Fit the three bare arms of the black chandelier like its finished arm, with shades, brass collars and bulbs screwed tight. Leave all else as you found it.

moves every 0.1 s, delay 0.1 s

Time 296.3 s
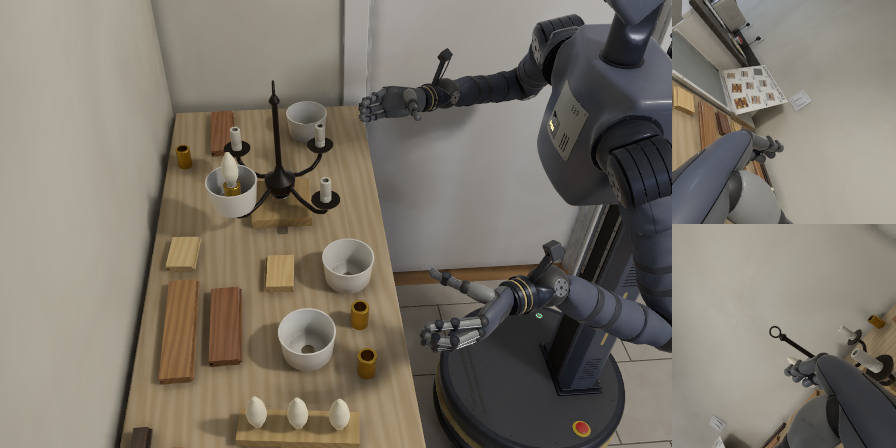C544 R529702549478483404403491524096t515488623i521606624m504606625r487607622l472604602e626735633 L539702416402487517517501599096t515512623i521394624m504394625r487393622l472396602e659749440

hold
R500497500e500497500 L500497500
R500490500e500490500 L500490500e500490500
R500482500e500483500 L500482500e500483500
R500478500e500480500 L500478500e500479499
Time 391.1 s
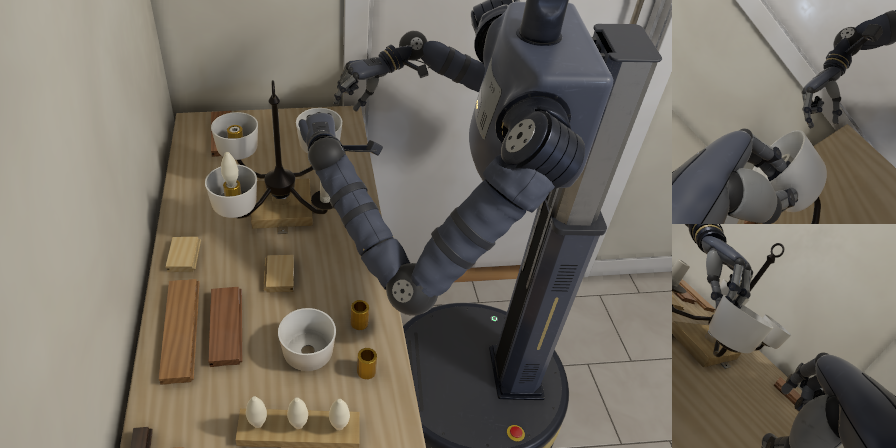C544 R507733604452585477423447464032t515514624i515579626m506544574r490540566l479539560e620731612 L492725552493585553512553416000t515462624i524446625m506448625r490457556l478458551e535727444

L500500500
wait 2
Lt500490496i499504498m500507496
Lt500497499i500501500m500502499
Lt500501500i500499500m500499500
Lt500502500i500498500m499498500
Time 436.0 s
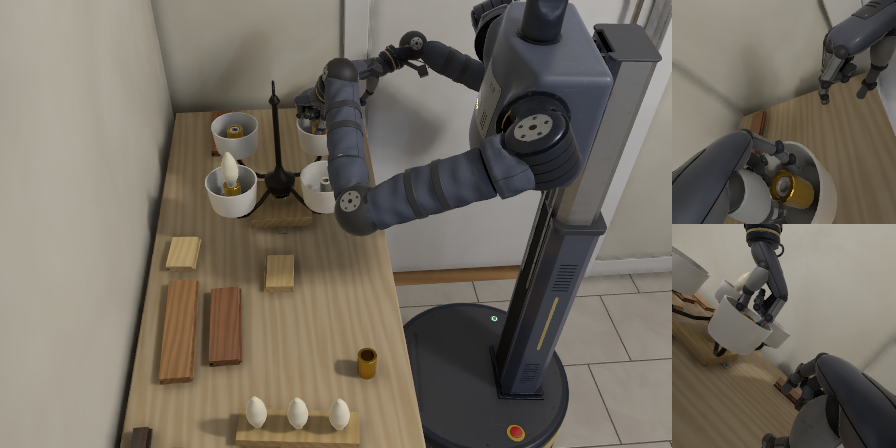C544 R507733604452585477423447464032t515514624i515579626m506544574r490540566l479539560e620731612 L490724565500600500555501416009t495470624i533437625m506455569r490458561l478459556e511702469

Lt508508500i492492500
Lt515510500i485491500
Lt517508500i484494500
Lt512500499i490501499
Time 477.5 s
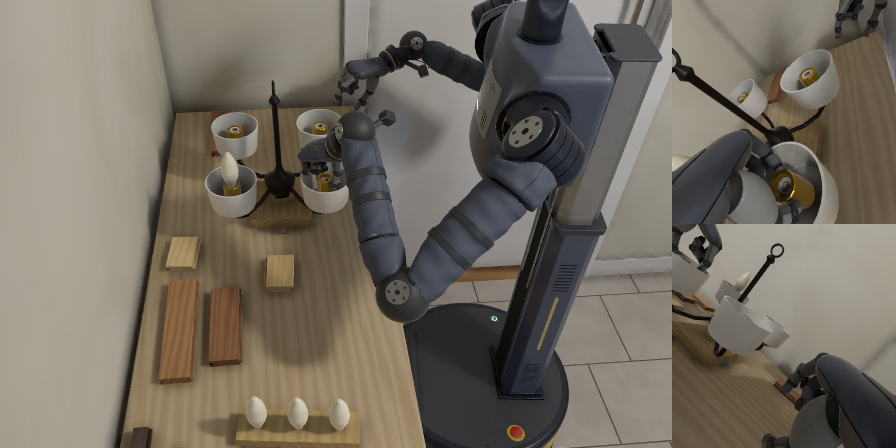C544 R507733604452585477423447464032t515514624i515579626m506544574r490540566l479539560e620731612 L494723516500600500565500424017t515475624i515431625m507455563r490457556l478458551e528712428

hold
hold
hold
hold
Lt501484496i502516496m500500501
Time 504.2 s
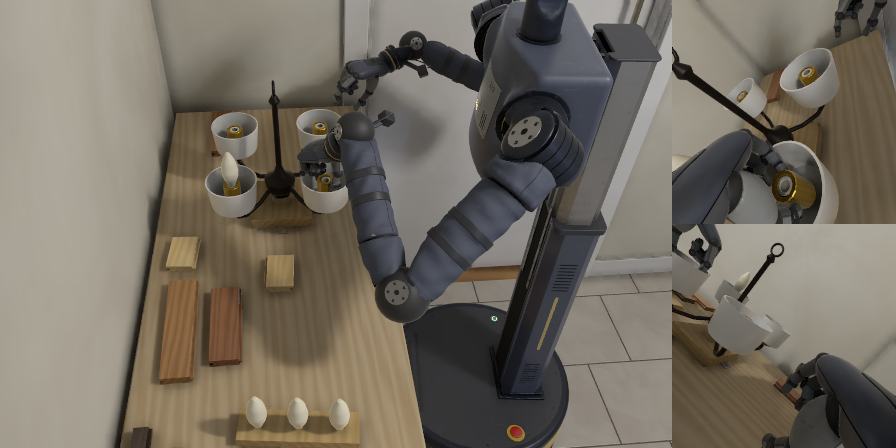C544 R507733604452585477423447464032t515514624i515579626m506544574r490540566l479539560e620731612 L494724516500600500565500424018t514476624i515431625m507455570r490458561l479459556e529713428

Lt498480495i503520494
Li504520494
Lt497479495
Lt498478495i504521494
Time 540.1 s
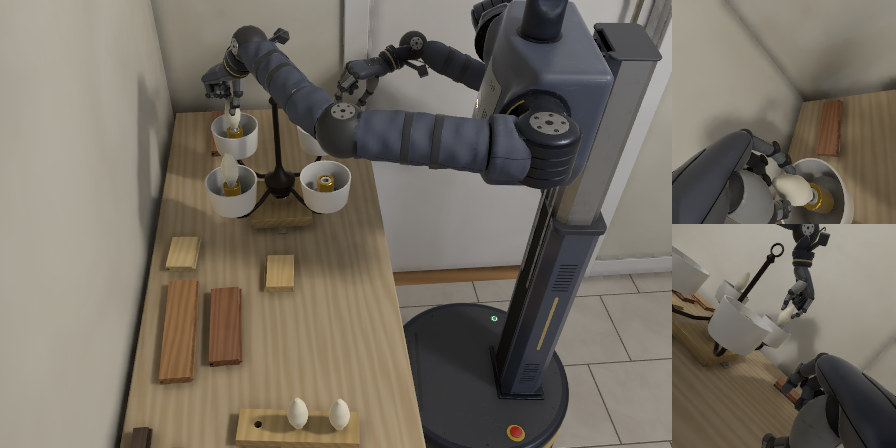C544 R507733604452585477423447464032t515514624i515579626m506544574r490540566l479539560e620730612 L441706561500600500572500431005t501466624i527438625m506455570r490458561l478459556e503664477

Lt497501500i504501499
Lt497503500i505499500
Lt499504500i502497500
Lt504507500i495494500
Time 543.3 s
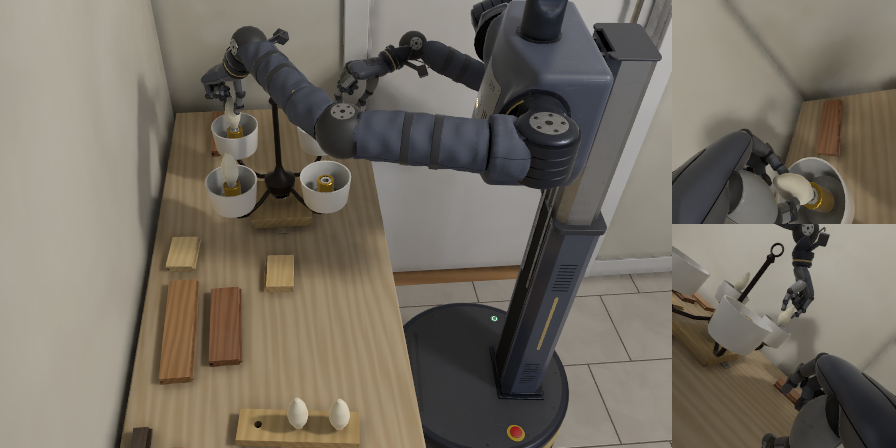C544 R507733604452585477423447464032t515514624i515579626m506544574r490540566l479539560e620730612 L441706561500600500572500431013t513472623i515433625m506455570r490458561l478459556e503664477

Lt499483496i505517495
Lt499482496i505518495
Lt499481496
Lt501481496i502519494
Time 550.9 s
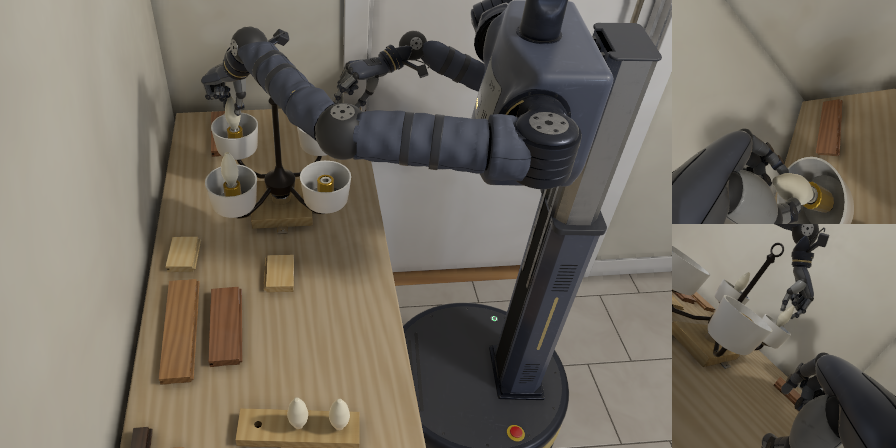C544 R507733604452585477423447464032t515514624i515579626m506544574r490540566l479539560e620730612 L441707561500600500572500431013t514472624i515433625m506455570r490458561l478459556e503664477

hold
Lt498483496i504517495
Lt498483495
Lt499481495i504518494
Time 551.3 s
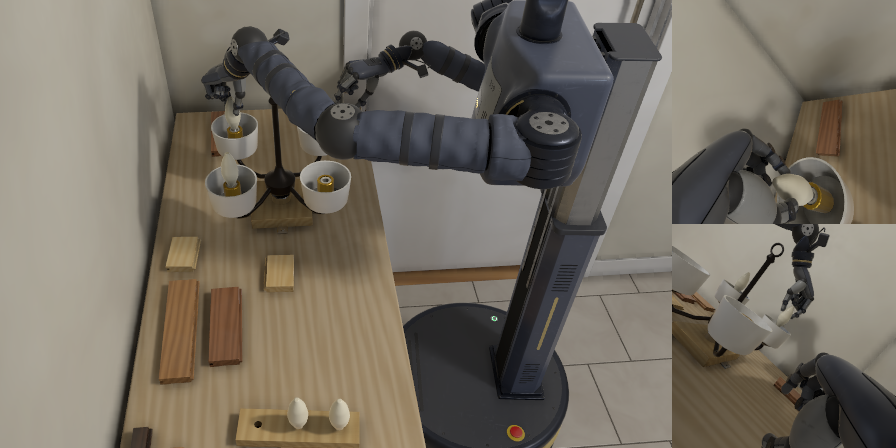C544 R507733604452585477423447464032t515514624i515579626m506544574r490540566l479539560e620730612 L441707561500600500572500431012t510471624i519434625m506455570r490458561l478459556e503664477

Lt500481496i503518494
Lt501480497i501519495
Lt503481497i499519495
Lt505482497
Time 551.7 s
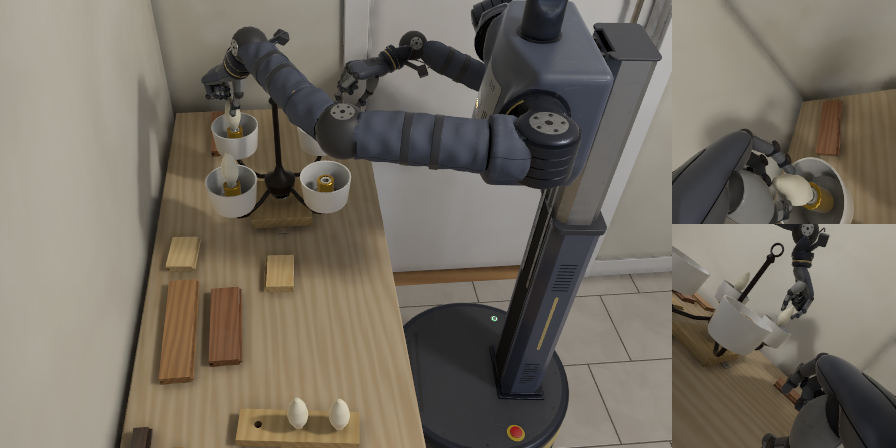C544 R507733604452585477423447464032t515514624i515579626m506544574r490540566l479539560e620730612 L441707561500600500572500431006t502467624i526437625m506455570r490458561l478459556e503664477

Lt497499500i503502499
Lt496503500i504498499
hold
Lt502506500i499495500
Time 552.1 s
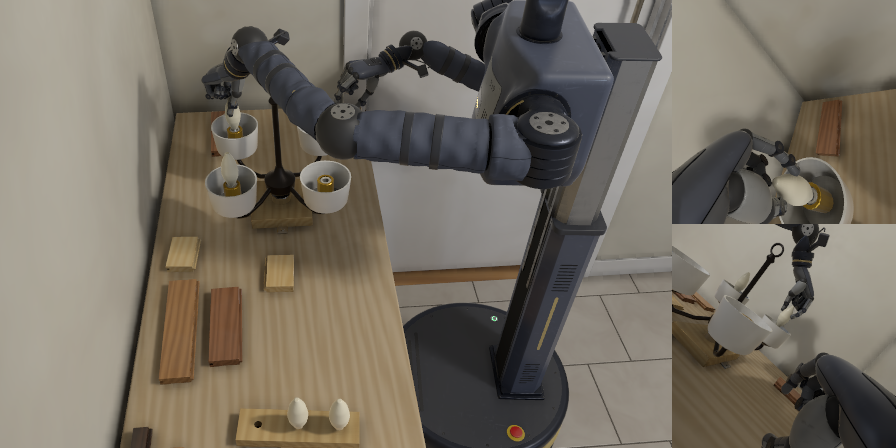C544 R507733604452585477423447464032t515514624i515579626m506544574r490540566l479539560e620730612 L441707561500600500572500431005t497466623i532438625m506455570r490458561l478459556e503664477

Lt509509500i491492500
Lt515509500i486492500
Lt514506500i486495500
Lt509498500i492503500
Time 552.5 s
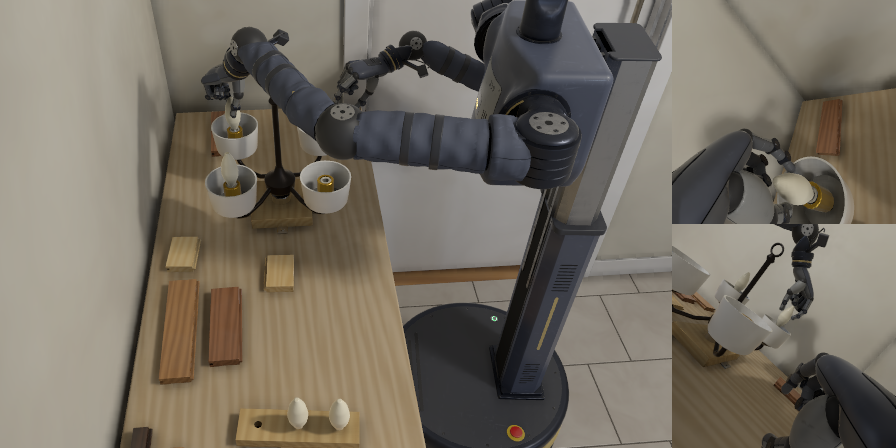C544 R507733604452585477423447464032t515514624i515579626m506544574r490540566l479539560e620730612 L441707561500600500572500431018t509475624i521430625m506455570r490458561l478459556e503664477

Lt504489498i497512498
Lt503482496i501518496
Lt498484496i502518496
Lt498484496
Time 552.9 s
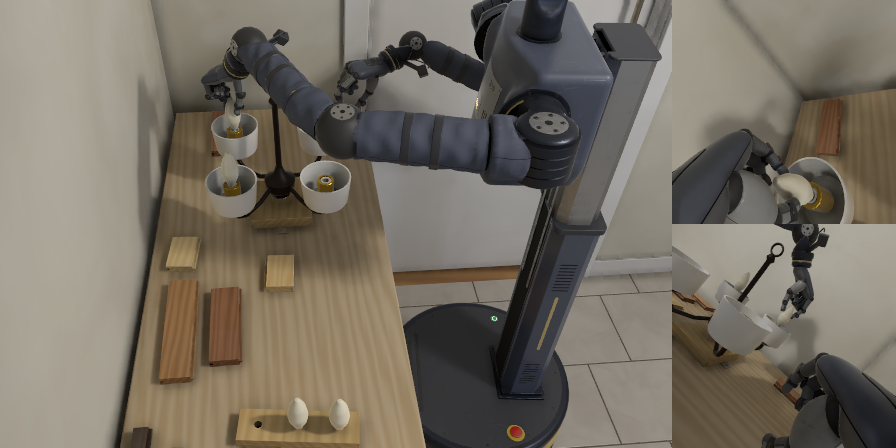C544 R507733604452585477423447464032t515514624i515579626m506544574r490540566l479539560e620730612 L441707561500600500572500431013t514472623i515433625m506455570r490458561l478459556e503664477

Lt498484496i504517495
Lt498483496
Lt499482496i505518494
Lt500481496
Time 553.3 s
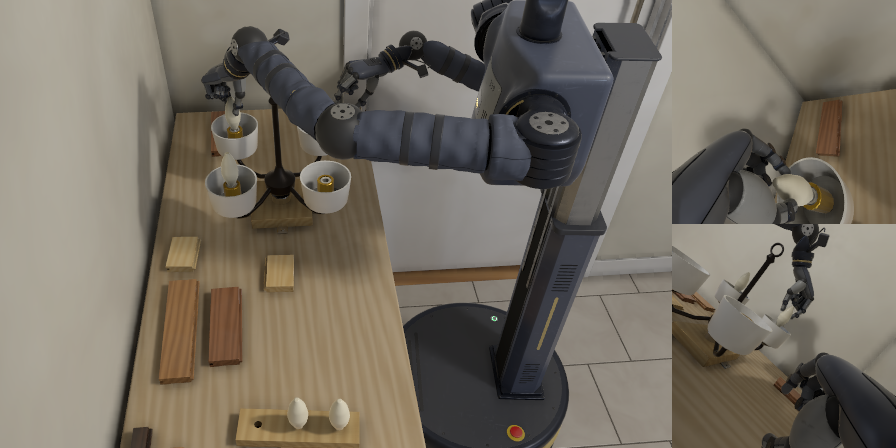C544 R507733604452585477423447464032t515514624i515579626m506544574r490540566l479539560e620730612 L441707561500600500572500431012t509471624i519434625m506455570r490458561l478459556e503664477

Lt501480496i502518494
Lt503481497i500519495
Lt504481497
Lt498499501i503503500
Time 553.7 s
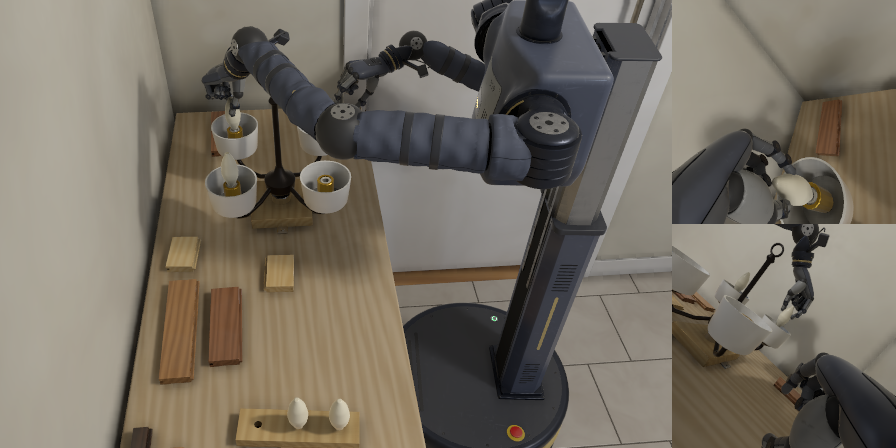C544 R507733604452585477423447464032t515514624i515579626m506544574r490540566l479539560e620730612 L441707561500600500572500431004t501466623i528438625m506455570r490458561l478459556e503664477

Lt497502501i504499500
Lt496504500i504498499
Lt499505500i500496500
Lt506507500i494493500
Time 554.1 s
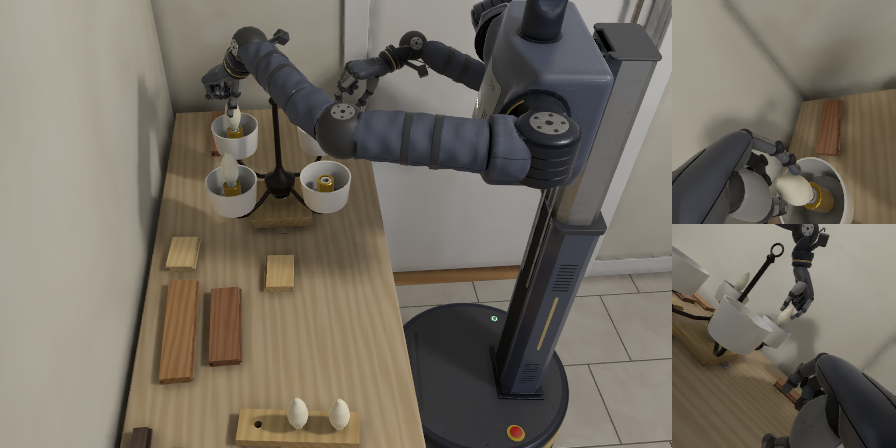C544 R507733604452585477423447464032t515514624i515579626m506544574r490540566l479539560e620730612 L441707561500600500572500431006t497467624i533438625m506455570r490458561l478459556e503664477

Lt513508500i487492500
Lt516507500i486494500
Lt511502499i489499499
Lt506493498i495508498
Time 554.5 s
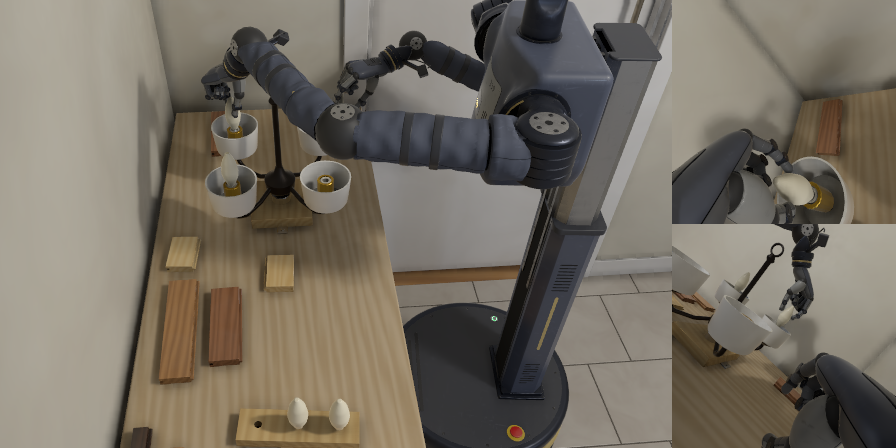C544 R507733604452585477423447464032t515514624i515579626m506544574r490540566l479539560e620730612 L441707561500600500572500431019t511476624i518429625m506455570r490458561l478459556e503664477

Lt503484497i500516497
Lt502482496i502518496
Lt498484496i503517496
hold
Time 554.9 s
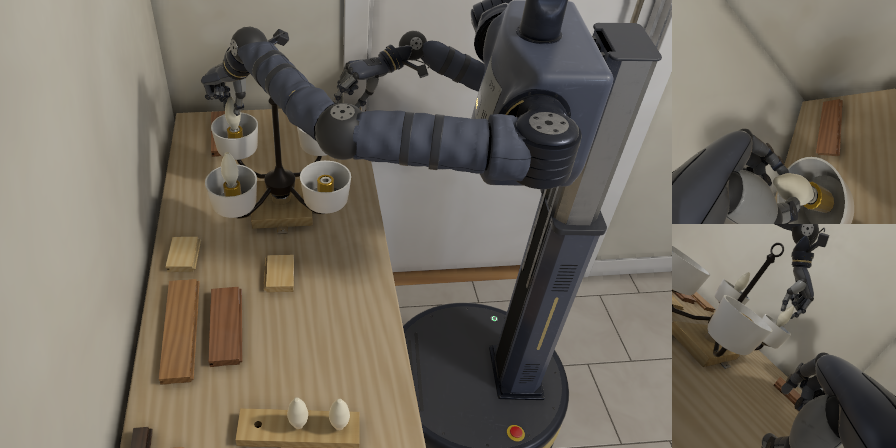C544 R507733604452585477423447464032t515514624i515579626m506544574r490540566l479539560e620730612 L441707561500600500572500431013t514472624i515433625m506455570r490458561l478459556e503664477

Lt497484496i504517495
Lt498482496i504517495
Lt499481496i504518495
L500501499t501481496i503518494
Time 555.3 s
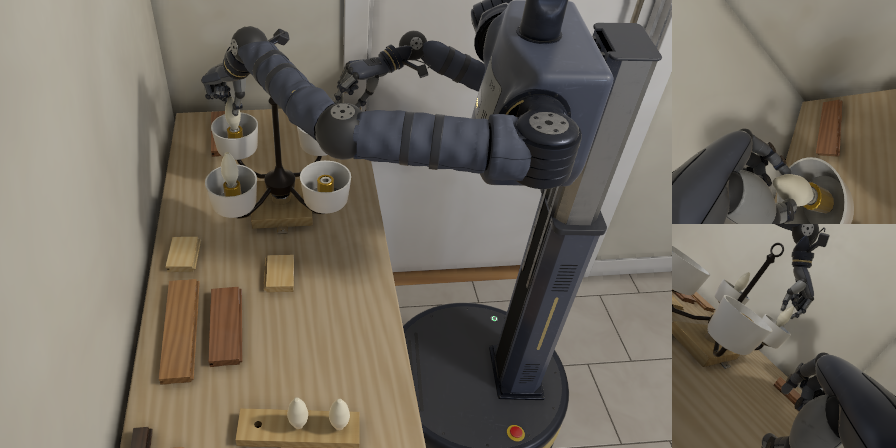C544 R507733604452585477423447464032t515514624i515579626m506544574r490540566l479539560e620730612 L441707561500600500572500431011t507470624i520434625m506455570r490458561l478459556e503664477

Lt502481497i501518495
Lt504481497i499518495
Li497518495
Lt497501501i503501500
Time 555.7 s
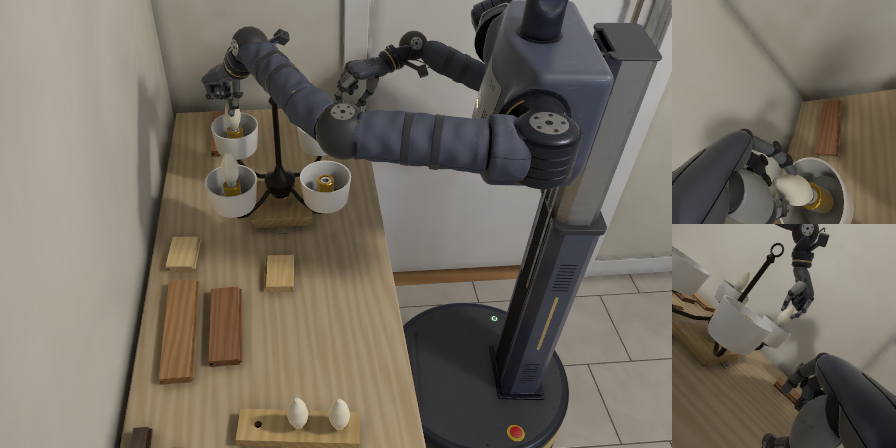C544 R507733604452585477423447464032t515514624i515579626m506544574r490540566l479539560e620730612 L441707561500600500572500431003t500465623i528439625m506455570r490458561l478459556e503664477

Lt496504501i504498500
Lt498505501i503496500
Lt503507500i498494500
Lt510508500i490492500
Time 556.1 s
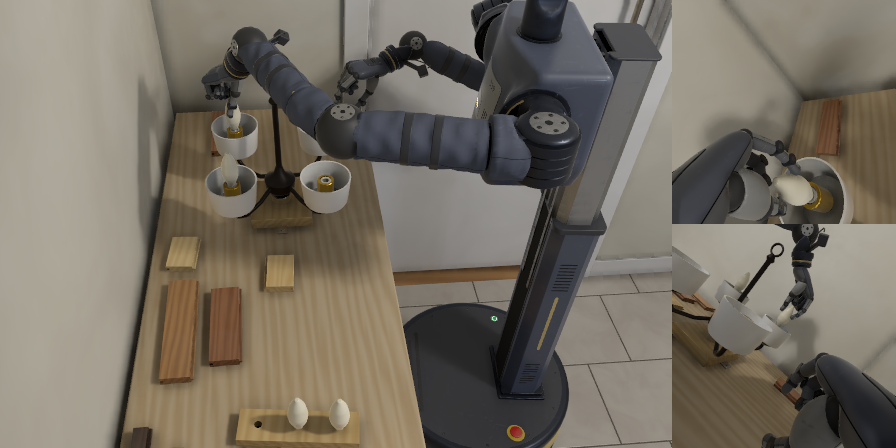C544 R507733604452585477423447464032t515514624i515579626m506544574r490540566l479539560e620730612 L441707561500600500572500431007t497468624i532437625m506455570r490458561l478459556e503664477

Lt515508499i485493499
Lt514504499i487497499
Lt508497499i493504499
Lt504488498i498513498
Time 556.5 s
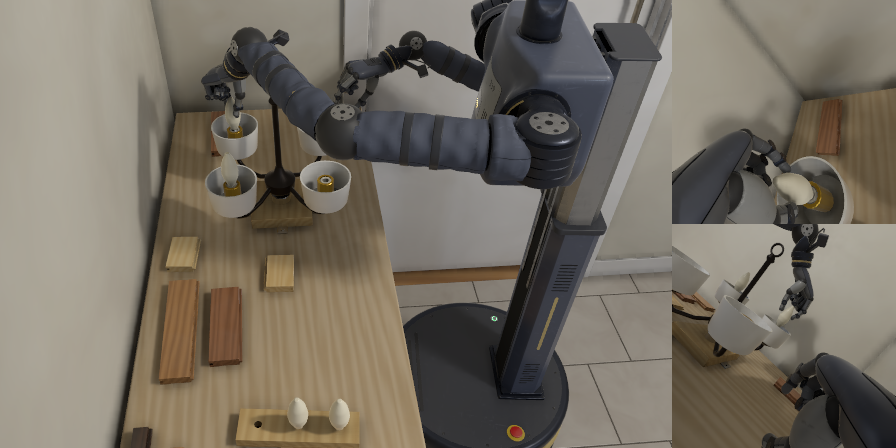C544 R507733604452585477423447464032t515514624i515579626m506544574r490540566l479539560e620730612 L441707561500600500572500431018t513475624i517430624m506455570r490458561l478459556e503664477

Lt502482496i501517496
Lt498484496i502517496
Li503517496
Lt498484495i504517495
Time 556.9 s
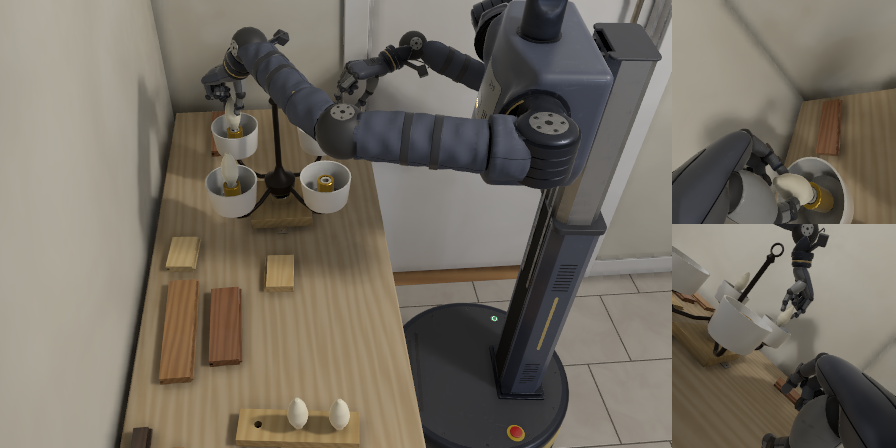C544 R507733604452585477423447464032t515514624i515579626m506544574r490540566l479539560e620730612 L441707561500600500572500431012t513471624i515433625m506455569r490458561l478459556e503664477

Lt498483496i505518495
Lt499482496
Lt499481496i503518494
Lt501480496i502518494
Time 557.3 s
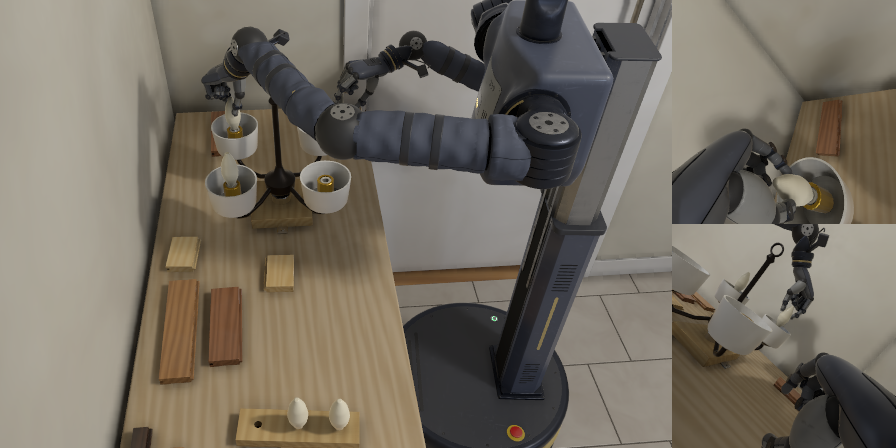C544 R507733604452585477423447464032t515514624i515579626m506544574r490540566l479539560e620730612 L441707561500600500572500431010t507470624i521435625m506455570r490458561l478459556e503664477

Lt502480497i501519495
hold
Lt497499500i503503500
Lt496502500i504499499
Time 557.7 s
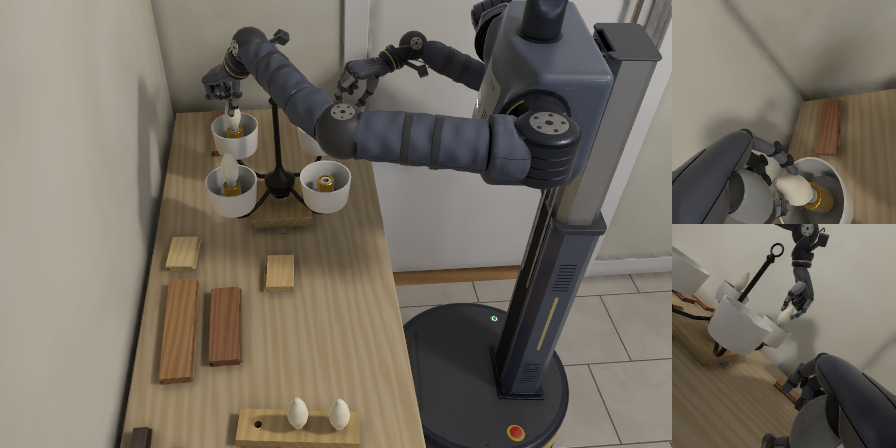C544 R507733604452585477423447464032t515514624i515579626m506544574r490540566l479539560e620730612 L441707561500600500572500431002t500464624i529439625m506455570r490458561l478459556e503664477

Lt496504500
Lt500506500i499496500
L500500500t508508500i493493500
Lt514509500i487492500
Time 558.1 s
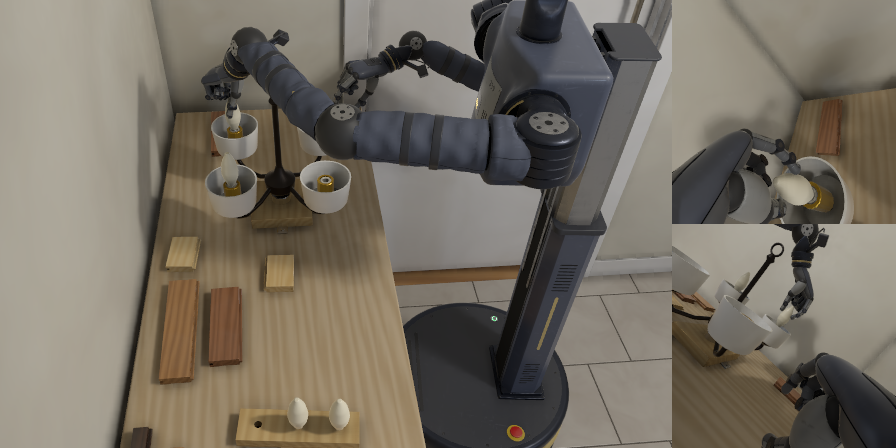C544 R506733604452585477423447464032t515514624i515579626m506544574r490540566l479539560e620730612 L441707561500600500572500431009t498469624i531436625m506455570r490458561l478459556e503664477

Lt515507500i486494500
Lt510500500i490500500
Lt505490498i496510498
Lt503483497i501517497
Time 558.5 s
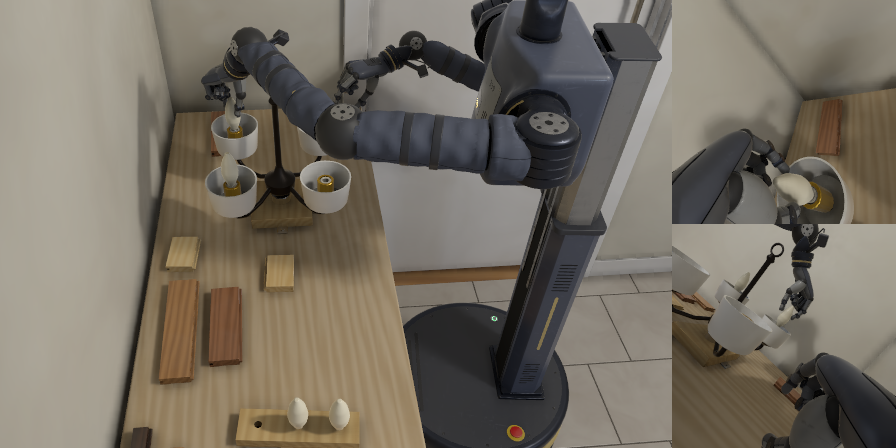C544 R507733604452585477423447464032t515514624i515579626m506544574r490540566l479539560e620730612 L441707561500600500572500431018t514475624i516430625m506455570r490458561l478459556e503664477

Lt499483496i503518496
Lt498484496
Li503517495
Lt499483496i503517495
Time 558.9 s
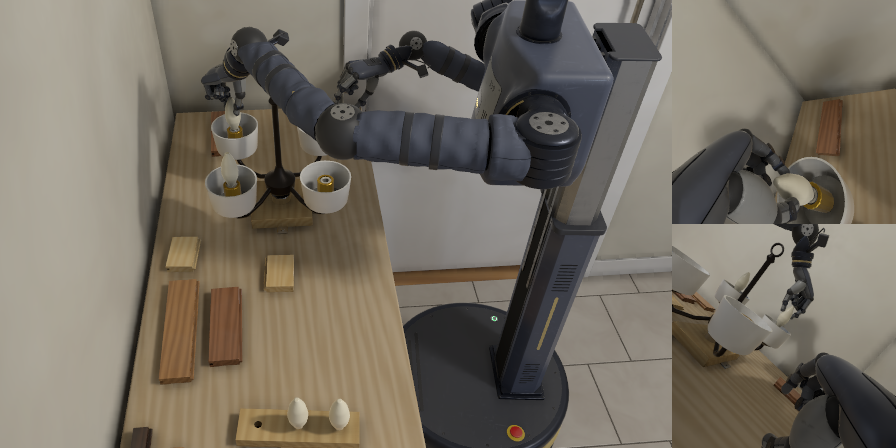C544 R507733604452585477423447464032t515514624i515579626m506544574r490540566l479539560e620730612 L441707561500600500572500431012t511471624i517434625m506455570r490458561l478459556e503664477

Lt499482496i503517494
Lt500481496i504518494
Lt501481496i503518494
Lt503481497i501519495
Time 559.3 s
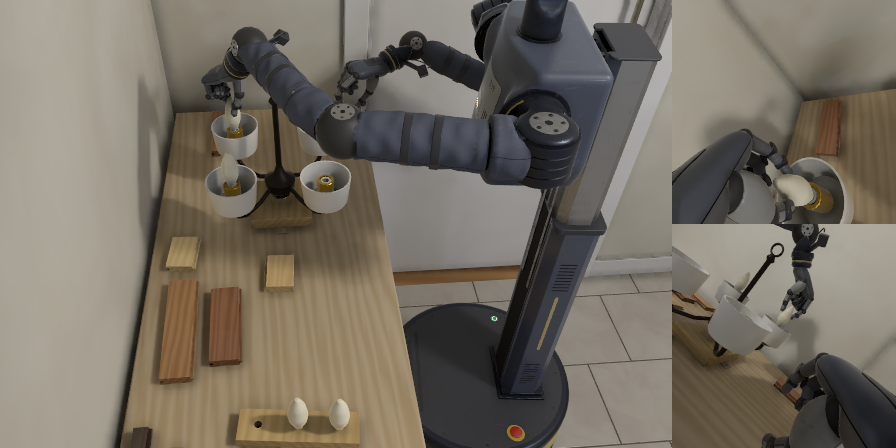C544 R507733604452585477423447464032t515514624i515579626m506544574r490540566l479539560e620730612 L441707561500600500572500431009t505469623i524436625m506455570r490458561l478459556e503664477

Lt505481497i498518495
Lt497498501i502503500
Lt497501501i503500500
Lt496504500i504498499
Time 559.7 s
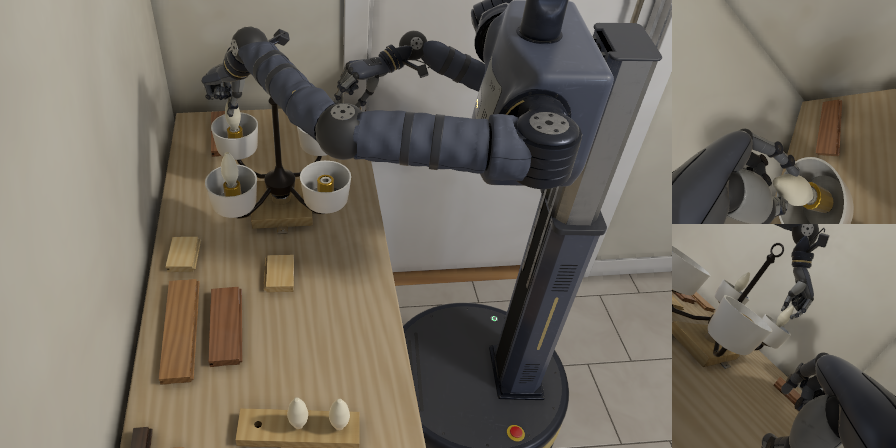C544 R507733604452585477423447464032t515514624i515579626m506544574r490540566l479539560e620730612 L441707561500600500572500431003t499465624i530439625m506455570r490458561l478459556e503664477

Lt499504500i502497500
Lt505507500i496493500
Lt512509500i489492500
Lt516508500i485493500
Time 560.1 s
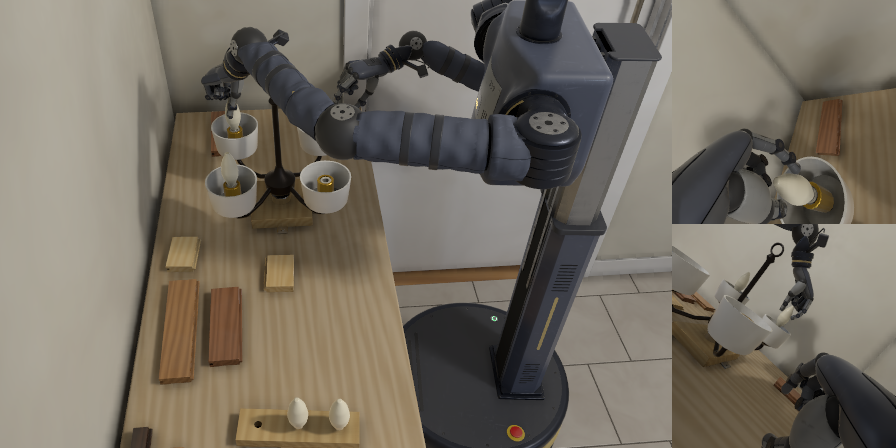C544 R507733604452585477423447464032t515514624i515579626m506544574r490540566l479539560e620730612 L441707561500600500572500431011t500470624i530434625m506455570r490458561l478459556e503664477

Lt512503500i488498500
Lt507494499i494506499
Lt503485497i499515497
Lt502482496i501518496
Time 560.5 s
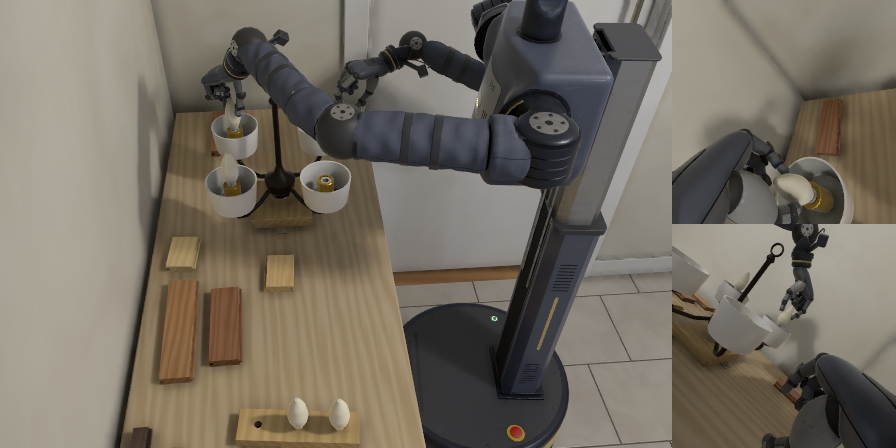C544 R507733604452585477423447464032t515514624i515579626m506544574r490540566l479539560e620730612 L441707561500600500572500431015t514473624i516432625m506455570r490458561l478459556e503664477

Lt498484496i502517496
Li503517495
L500501500t497483495i504517494
Lt498482495i504517494
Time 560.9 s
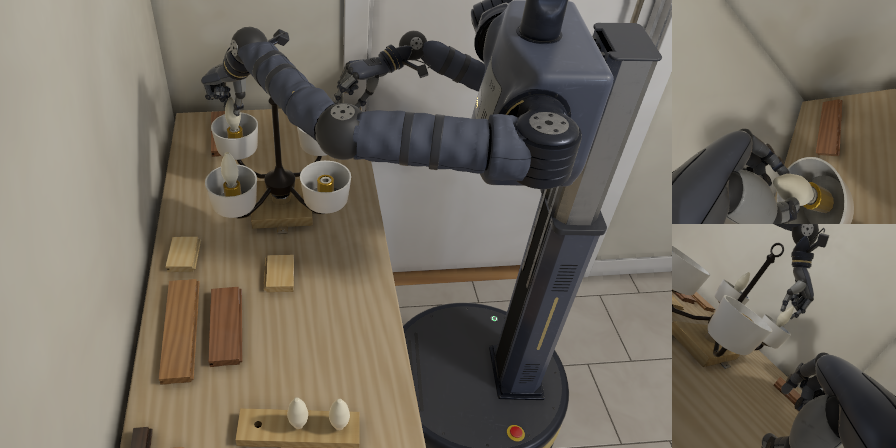C544 R507733604452585477423447464032t515514624i515579626m506544574r490540566l479539560e620730612 L441707561500600500572500431013t512472624i516434625m506455570r490458561l478459556e503664477

Lt499481496i504517495
Lt500480496i503518495
Lt502480496i503518495
Lt503480497i500518495
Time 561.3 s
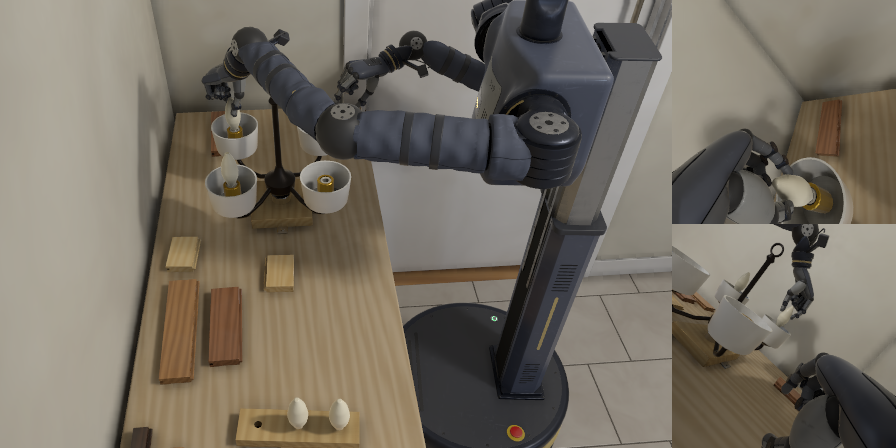C544 R507733604452585477423447464032t515514624i515579626m506544574r490540566l479539560e620730612 L441707561500600500572500431008t504469624i524436625m506455570r490458561l478459556e503664477

Li498518495
Lt497499500i503501500
Lt496503500i505498500
Lt497504500
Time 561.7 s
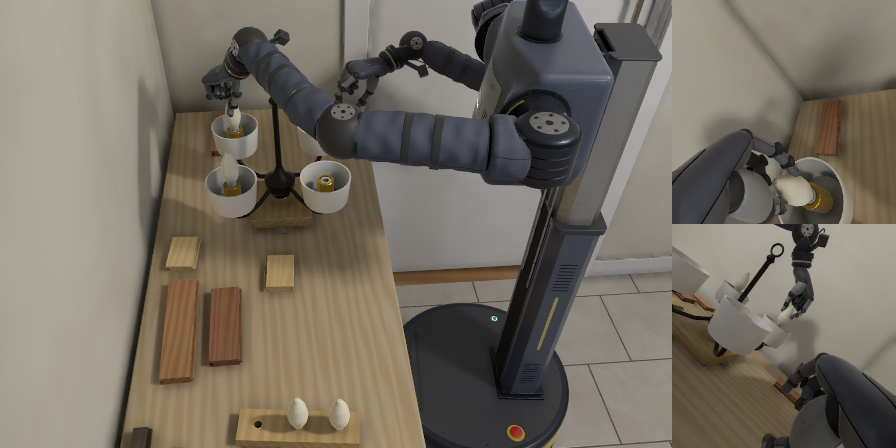C544 R507733604452585477423447464032t515514624i515579626m506544574r490540566l479539560e620730612 L441707561500600500572500431003t499465624i530440625m506455570r490458561l478459556e503664477

Lt502506501i499494500
Lt509508500i491492499
Lt515508500i486492500
Lt514506500i486495500
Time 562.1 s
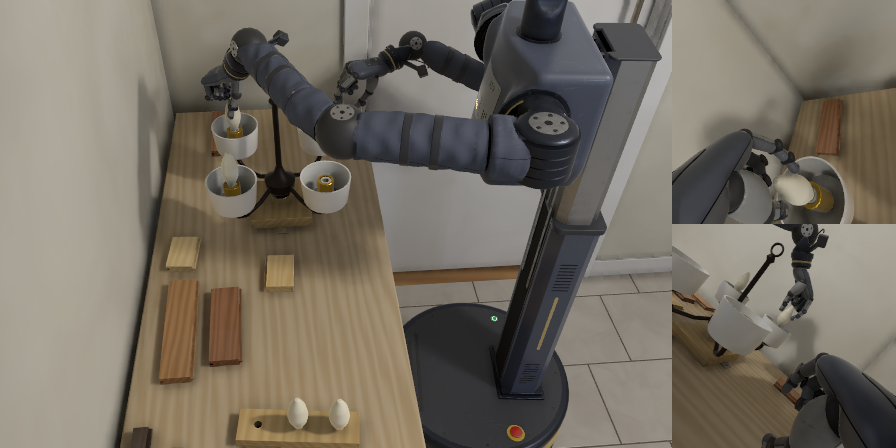C544 R507733604452585477423447464032t515514624i515579626m506544574r490540566l479539560e620730612 L441707561500600500572500431014t503472624i527432625m506455570r490458561l478459556e503664477

Lt509499499i491503499
Lt504489498i497512498
Lt503482496i501518496
Lt499483496i503517496
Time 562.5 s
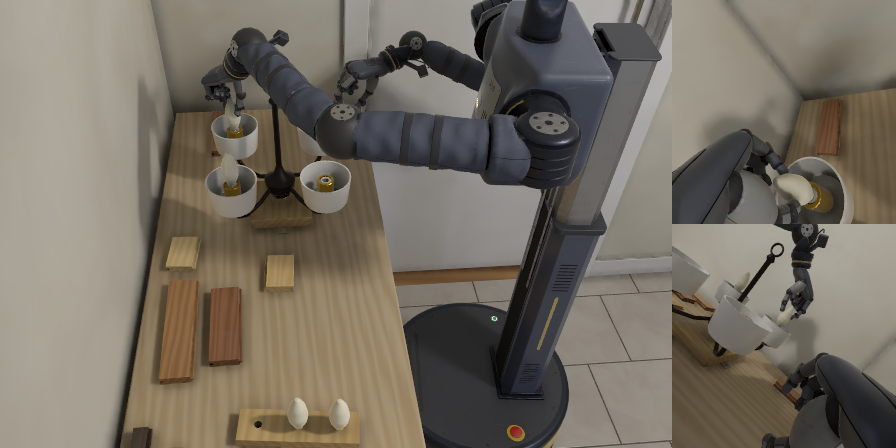C544 R507733604452585477423447464032t515514624i515579626m506544574r490540566l479539560e620730612 L441707561500600500572500431014t514473624i515433625m506455570r490458561l478459556e503664477

Lt498484496
Li504517495
Lt498483496
Lt499482496i504517495
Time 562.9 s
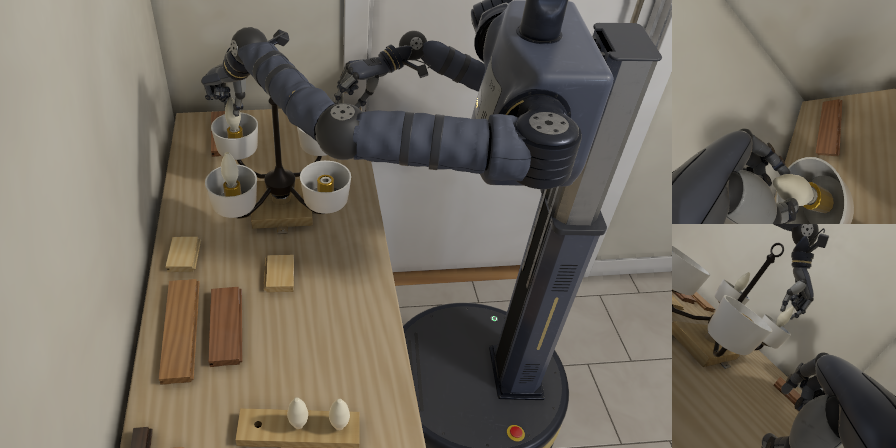C544 R507733604452585477423447464032t515514624i515579626m506544574r490540566l479539560e620730612 L441707561500600500572500431012t510472624i518434625m506455570r490458561l478459556e503664477

Lt500481496i503518495
Lt501480496
Lt503481497i500518495
Lt504481497i498518494
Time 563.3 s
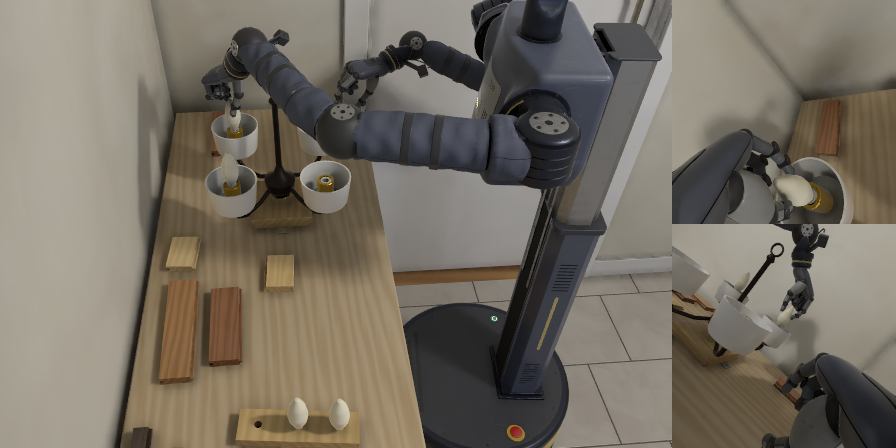C544 R507733604452585477423447464032t515514624i515579626m506544574r490540566l479539560e620730612 L441707561500600500572500431007t503468624i525437625m506455570r490458561l478459556e503664477

Lt497498500i504503499
Lt496501500i504500500
Lt496503500i504498500
Lt500504500i501496500
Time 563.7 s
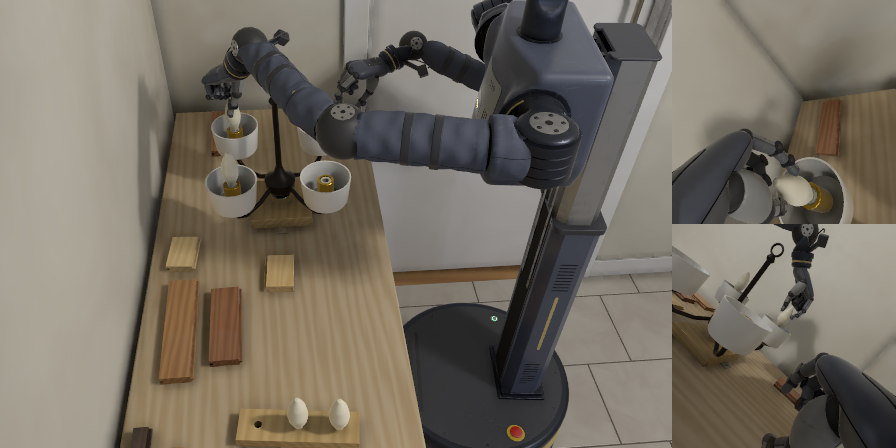C544 R507733604452585477423447464032t515514624i515579626m506544574r490540566l479539560e620730612 L441707561500600500572500431005t498466624i531439625m506455570r490458561l478459556e503664477

Lt506507500i494493500
Lt513509500i488492500
Lt515508500i485494500
Lt511502500i489499500
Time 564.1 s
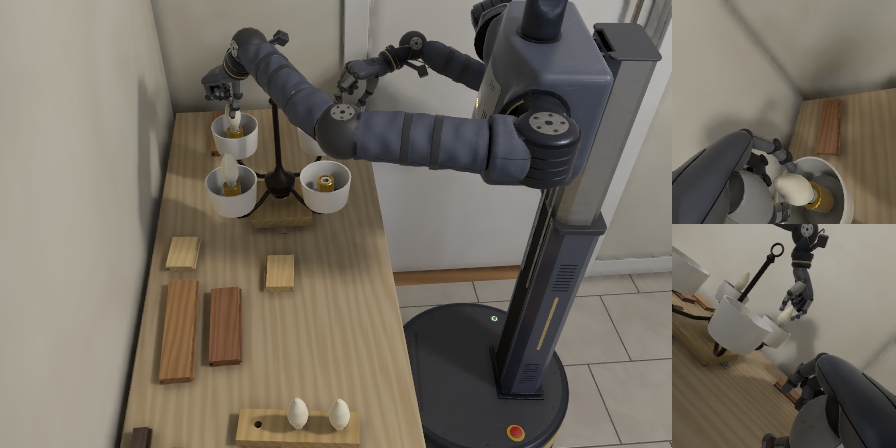C544 R507733604452585477423447464032t515514624i515579626m506544574r490540566l479539560e620730612 L441707561500600500572500431016t506474624i523431625m506455570r490458561l478459556e503664477

Lt506492499i495508499
Lt503484497i500516497
Lt502482496i502518496
Lt499484496i503517495
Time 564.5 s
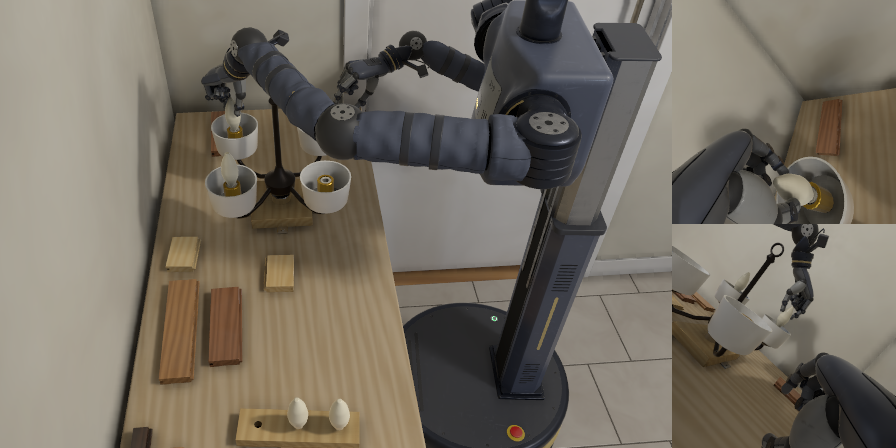C544 R507733604452585477423447464032t515514624i515579626m506544574r490540566l479539560e620730612 L441707561500600500572500431013t514472624i515433625m506455570r490458561l478459556e503664477

Lt498484496
Lt498483495i504517494
Lt498482495i504517494
Lt499481496i504518495
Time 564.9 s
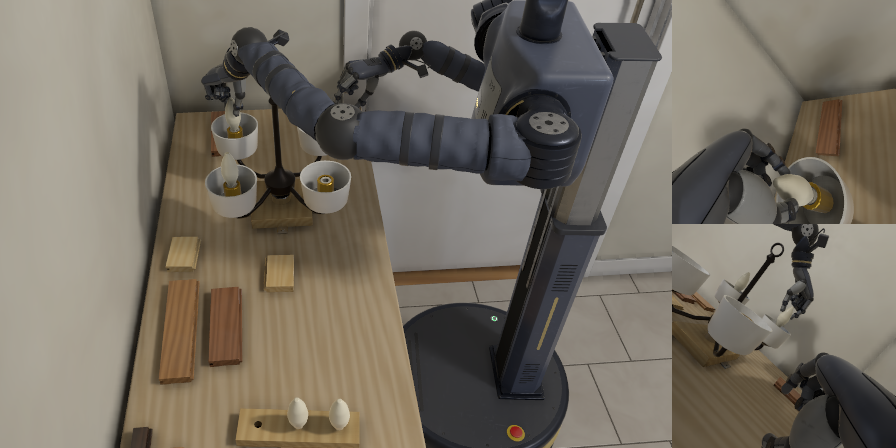C544 R507733604452585477423447464032t515514624i515579626m506544574r490540566l479539560e620730612 L441707561500600500572500431012t510471624i518434625m506455570r490458561l478459556e503664477

Lt500480497i503518495
Lt502480497i501518495
Lt504481497i499518494
Lt506482497i497518494
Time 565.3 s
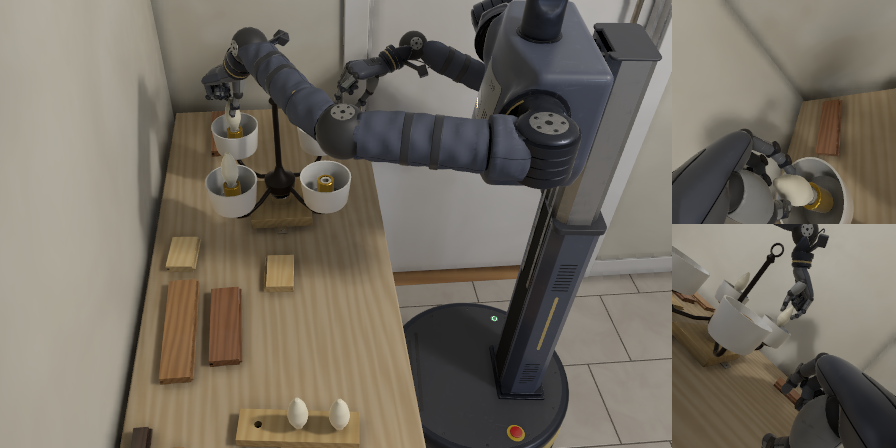C544 R507733604452585477423447464032t515514624i515579626m506544574r490540566l479539560e620730612 L441707561500600500572500431005t501466624i527438625m506455570r490458561l478459556e503664477

Lt497501500i503501500
Lt496504500i504497500
Lt498506501i502496500
Lt503508501i497493500
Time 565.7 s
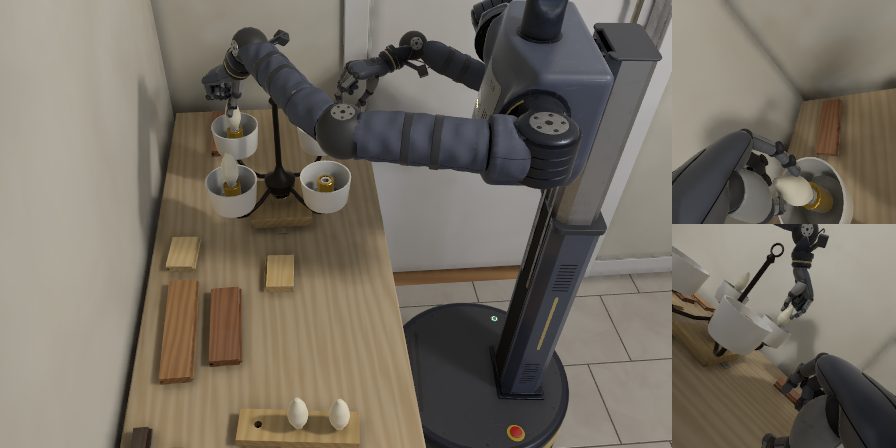C544 R507733604452585477423447464032t515514624i515579626m506544574r490540566l479539560e620730612 L441707561500600500572500431004t497466623i532439625m506455570r490458561l478459556e503664477

Lt511509500i490492500
Lt515508500i485492500
Lt513504500i487497500
Lt508496499i493504499
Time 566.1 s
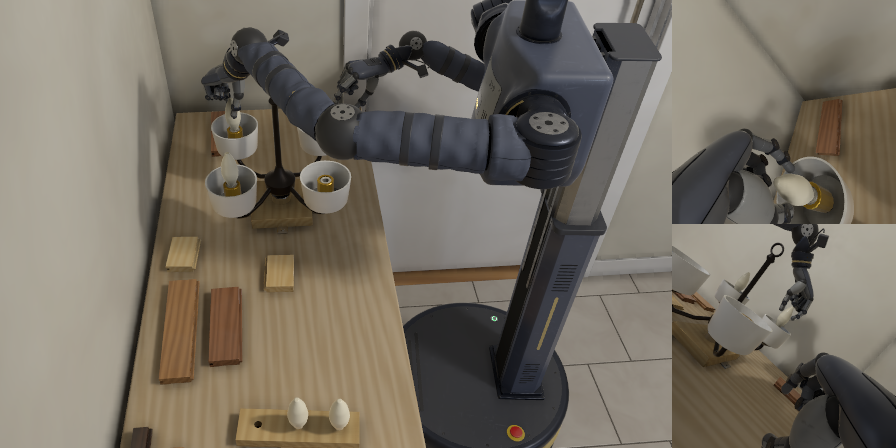C544 R507733604452585477423447464032t515514624i515579626m506544574r490540566l479539560e620730612 L441707561500600500572500431019t509476624i520429625m506455570r490458561l478459556e503664477

Lt504487497i498513497
Lt503482496i502518496
Lt498484496i502517496
Lt498484496i503516496
